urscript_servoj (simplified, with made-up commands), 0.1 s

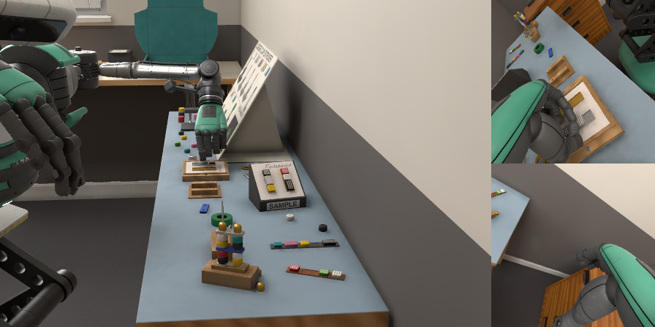R joints 71 128 -22 130 119 -69 21, 373 -357 1056, 0 0 -100, 100 0 0, 96, tips 15 -12 123, 21 106 124, 4 106 125, -13 107 122, -28 104 102. L joints 110 107 -95 103 125 -85 -86, 361 459 824, 1 0 -100, -19 98 0, 0, tips 18 -38 106, 19 -52 108, 7 -43 74, -10 -40 66, -21 -39 60. Torso joints 134. Base. Camera 705 -895 1249, -17 94 -30, 98 18 0
right: servoj([1.2423, 2.2256, -0.3834, 2.2664, 2.0736, -1.1964, 0.3665])
right: rq_move(0)
right: set_thumb([0.015, -0.012, 0.123])
right: set_index([0.021, 0.106, 0.124])
right: set_middle([0.004, 0.106, 0.125])
right: set_ring([-0.013, 0.107, 0.122])
right: set_little([-0.028, 0.104, 0.102])
left: servoj([1.9139, 1.8726, -1.6665, 1.7906, 2.1890, -1.4769, -1.5062])
left: rq_move(255)
left: set_thumb([0.018, -0.038, 0.106])
left: set_index([0.019, -0.052, 0.108])
left: set_middle([0.007, -0.043, 0.074])
left: set_ring([-0.010, -0.040, 0.066])
left: set_little([-0.021, -0.039, 0.060])
set_torso([0.134])
set_base([0.000, 0.000, 0.0000])

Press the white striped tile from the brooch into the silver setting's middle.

left: servoj([1.9114, 1.8719, -1.6712, 1.7896, 2.1889, -1.4712, -1.5106])
left: set_thumb([0.018, -0.042, 0.106])
left: set_index([0.019, -0.051, 0.108])
left: set_middle([0.006, -0.043, 0.073])
left: set_ring([-0.010, -0.040, 0.065])
set_base([0.000, 0.000, -0.0001])
